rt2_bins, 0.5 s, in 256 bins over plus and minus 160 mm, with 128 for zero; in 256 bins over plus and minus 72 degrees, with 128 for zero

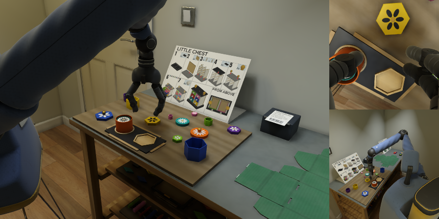R 581 31 103, -1 1 -100, 86 -52 -1, 65, tips 0 -44 177, 15 43 178, -15 43 178. Base. Camera 300 -876 545, 33 84 -42, 93 -36 2

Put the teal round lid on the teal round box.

0 168 126 118 128 128 93 145 128 128 128 128 128 128 128 128 128 128 128 128
